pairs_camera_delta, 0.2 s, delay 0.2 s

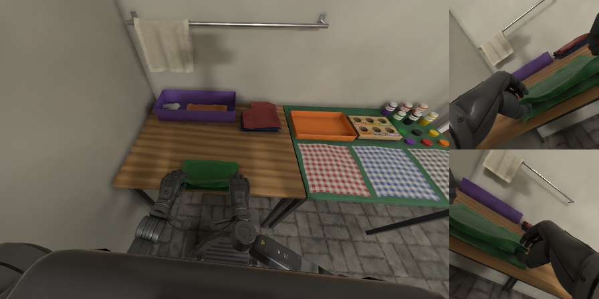R 31 142 653, -7 -7 99, 6 -100 -6, 19, tips 15 31 124, 21 65 125, 4 64 125, -12 63 122, -28 65 109. L -169 132 659, 17 -6 98, -6 100 7, 21, tips 15 -29 125, 21 -65 126, 4 -65 125, -13 -64 121, -28 -67 109. Base. Head 5 52. Camera 1419, 0 -61 -79

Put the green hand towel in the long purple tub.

R: position x=-1 y=+1 z=-3 grip=-7 thumb thumb_x=+1 thumb_y=+5 thumb_z=-1 index index_x=+0 index_y=-2 index_z=-1 middle middle_x=+0 middle_y=-1 middle_z=-1 ring ring_x=+0 ring_y=-2 ring_z=+0 little little_x=+0 little_y=-2 little_z=+0 | L: position x=-1 y=+1 z=-3 grip=-1 thumb thumb_x=-1 thumb_y=+0 thumb_z=-1 index index_x=+0 index_y=+0 index_z=-1 middle middle_x=+0 middle_y=+1 middle_z=+0 ring ring_x=+0 ring_y=+0 ring_z=+0 little little_x=+0 little_y=+0 little_z=+0 | base forward=+0 left=+0 turn_left=+0.0
